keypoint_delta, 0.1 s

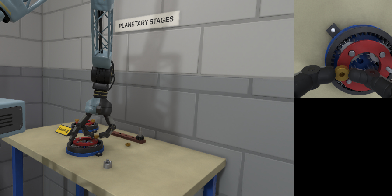R -211 288 932, -7 100 -3, -99 -8 -14, 19, tips 0 -24 158, 30 96 176, 0 19 160, -30 96 176. Base. Camera 348, 1 11 99, 100 -5 0

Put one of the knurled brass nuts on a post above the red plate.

R500503500486499498515501502t500503499i500500500m500494498r500500500 B500500500
